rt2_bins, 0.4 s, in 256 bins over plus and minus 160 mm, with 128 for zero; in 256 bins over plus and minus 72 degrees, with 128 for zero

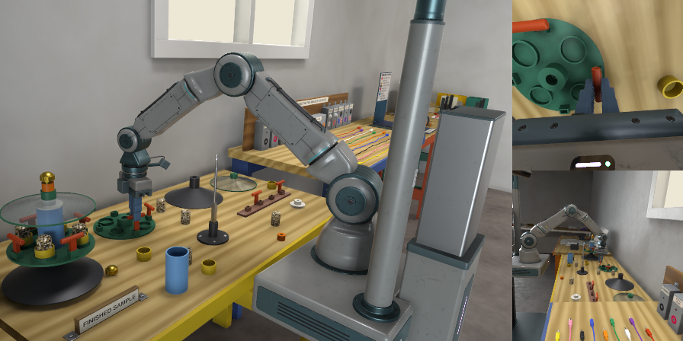R 629 161 65, 0 0 -100, -97 23 0, 10. Base. Camera -296 884 570, 56 -78 -29, -80 -60 7

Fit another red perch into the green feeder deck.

0 129 128 134 128 128 128 255 128 128 128
